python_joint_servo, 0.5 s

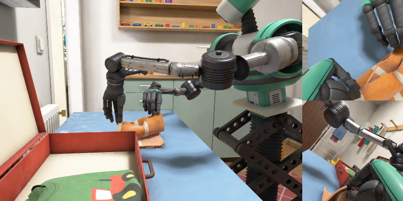R joints 42 36 -45 104 111 -40 -65, 484 50 103, 11 70 -71, 13 70 70, 0, tips 14 40 125, 22 54 127, 2 51 126, -13 47 121, -28 49 110. L joints 88 22 -68 59 88 -79 -49, 632 85 87, -3 22 -98, -13 97 22, 0, tips 16 -39 125, 21 -51 126, 9 -52 126, -13 -47 122, -27 -49 110. Torso joints 160. Base. Camera 630 948 304, -13 -98 -17, -99 13 1
right.servo_j([0.740, 0.625, -0.780, 1.807, 1.944, -0.692, -1.141])
right.gripper.move(0.000)
right.move_thumb(0.014, 0.040, 0.125)
right.move_index(0.022, 0.054, 0.127)
right.move_middle(0.002, 0.051, 0.126)
right.move_ring(-0.013, 0.047, 0.121)
right.move_little(-0.028, 0.049, 0.110)
left.servo_j([1.531, 0.381, -1.195, 1.034, 1.531, -1.383, -0.864])
left.gripper.move(0.000)
left.move_thumb(0.016, -0.039, 0.125)
left.move_index(0.021, -0.051, 0.126)
left.move_middle(0.009, -0.052, 0.126)
left.move_ring(-0.013, -0.047, 0.122)
left.move_little(-0.027, -0.049, 0.110)
torso.move(0.160)
base.move(0.000, 0.000, 0.000)

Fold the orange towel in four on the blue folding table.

right.move_thumb(0.020, 0.082, 0.100)
right.move_index(0.018, 0.026, 0.113)
right.move_middle(0.005, 0.038, 0.119)
right.move_ring(-0.013, 0.047, 0.122)
left.servo_j([1.521, 0.377, -1.153, 1.019, 1.565, -1.358, -0.880])
left.move_thumb(0.021, -0.081, 0.101)
left.move_index(0.018, -0.026, 0.113)
left.move_middle(0.005, -0.038, 0.119)
